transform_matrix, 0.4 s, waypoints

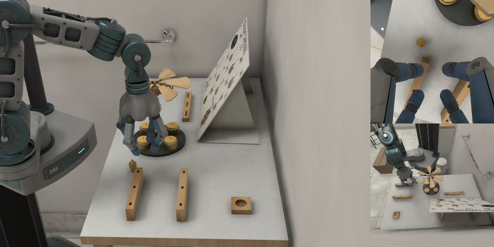R 392 117 120, 0 0 -100, 100 9 0, 45, tips 0 -32 158, 34 0 158, 0 32 158, -33 0 158. Base. Camera 1058 -693 803, -47 72 -52, 85 53 -3
matrix: -0.093 0.996 0.003 0.392 0.996 0.093 -0.003 0.117 -0.003 0.003 -1.000 0.120; gripper: 0.045; thumb: 0.000 -0.032 0.158; index: 0.034 0.000 0.158; middle: 0.000 0.032 0.158; ring: -0.033 0.000 0.158
base: 0.000 0.000 0.000

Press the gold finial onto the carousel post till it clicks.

matrix: -0.096 0.995 -0.002 0.336 0.995 0.096 0.001 0.130 0.001 -0.002 -1.000 0.072; gripper: 0.041; thumb: 0.000 -0.030 0.158; index: 0.030 0.000 0.157; middle: 0.000 0.031 0.158; ring: -0.030 0.000 0.158
